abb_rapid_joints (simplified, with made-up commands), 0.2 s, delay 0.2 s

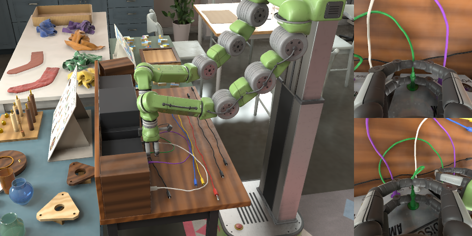R joints -18 38 8 57 162 117 72, 603 66 86, -1 37 -93, 0 93 37, 0, tips 19 -7 130, 18 7 131, -18 10 129, -18 -11 129. L joints -1 33 5 64 134 129 45, 605 185 43, -1 0 -100, 0 100 0, 0, tips 18 7 131, 18 -7 131, -18 -10 130, -18 11 130. Torso joints 722. Base. Camera 735 1472 1022, -15 -84 -53, -98 18 1
T_ROB_R: MoveAbsJ [-17.8,37.7,7.6,56.8,161.9,117.2,71.7], v10, fine, tool0;
T_ROB_R: g_MoveTo 0.0;
T_ROB_R: Set_thumb [18.6,-7.2,130.3];
T_ROB_R: Set_index [18.4,6.6,130.6];
T_ROB_R: Set_middle [-18.4,10.0,129.4];
T_ROB_R: Set_ring [-18.4,-10.6,129.4];
T_ROB_L: MoveAbsJ [-1.4,33.3,4.9,64.0,133.5,129.4,44.9], v10, fine, tool0;
T_ROB_L: g_MoveTo 0.0;
T_ROB_L: Set_thumb [18.3,6.7,130.8];
T_ROB_L: Set_index [18.4,-7.0,131.0];
T_ROB_L: Set_middle [-18.4,-10.5,129.6];
T_ROB_L: Set_ring [-18.4,10.5,129.9];
Set_torso [721.8];
Set_base [0.0,0.0,0.0];

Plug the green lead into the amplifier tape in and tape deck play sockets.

T_ROB_R: MoveAbsJ [-17.8,36.8,8.1,57.7,161.8,117.0,71.6], v20, fine, tool0;
T_ROB_R: g_MoveTo 0.3;
T_ROB_R: Set_thumb [18.6,-8.7,127.7];
T_ROB_R: Set_index [18.4,5.1,126.1];
T_ROB_R: Set_middle [-18.4,7.1,126.4];
T_ROB_R: Set_ring [-18.4,-7.1,126.4];
T_ROB_L: MoveAbsJ [-1.4,32.1,5.5,65.4,133.3,129.5,44.7], v30, fine, tool0;
T_ROB_L: Set_thumb [18.3,8.2,127.8];
T_ROB_L: Set_index [18.4,-4.5,126.0];
T_ROB_L: Set_middle [-18.4,-7.6,126.1];
T_ROB_L: Set_ring [-18.4,7.0,126.4];
Set_base [0.4,0.0,0.0];
